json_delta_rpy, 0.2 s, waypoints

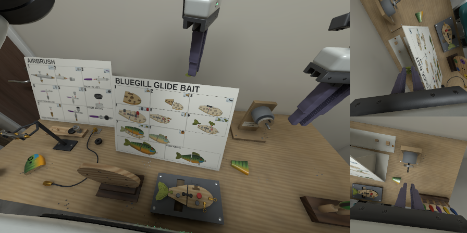R 400 -295 227, 0 0 -100, 0 -100 0, 13. L 516 -5 297, 10 5 -99, -95 30 -8, 18. Base. Head 7 46. Camera 150 10 458, 69 8 -72, 12 -99 0

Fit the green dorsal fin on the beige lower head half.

{"right": {"position": {"x": -0.1, "y": -0.1, "z": 0.1}}, "left": {"position": {"x": -41.0, "y": -3.8, "z": 4.0}, "rotation": {"roll": 0.6, "pitch": -0.4, "yaw": -12.5}, "grip": 0.12}, "base": {"forward": -0.2, "left": 0.0, "turn_left": 0.0}, "head": {"pan": -0.1, "tilt": 0.0}}
